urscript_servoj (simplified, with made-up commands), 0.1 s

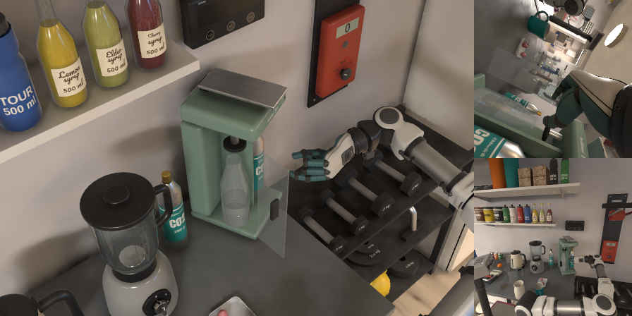R joints -85 -79 -81 92 0 79 -162, 728 -355 1130, 76 61 -21, -63 78 0, 28, tips 15 17 124, 15 76 125, 6 43 74, -10 40 66. Camera 80 324 2054, 57 -44 -69, -63 -77 -2
servoj([-1.4811, -1.3852, -1.4069, 1.6064, -0.0083, 1.3871, -2.8252])
rq_move(181)
set_thumb([0.015, 0.017, 0.124])
set_index([0.015, 0.076, 0.125])
set_middle([0.006, 0.043, 0.074])
set_ring([-0.010, 0.040, 0.066])

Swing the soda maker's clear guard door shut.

servoj([-1.4746, -1.3849, -1.4039, 1.6174, -0.0068, 1.3833, -2.8240])
rq_move(179)
set_ring([-0.010, 0.040, 0.065])
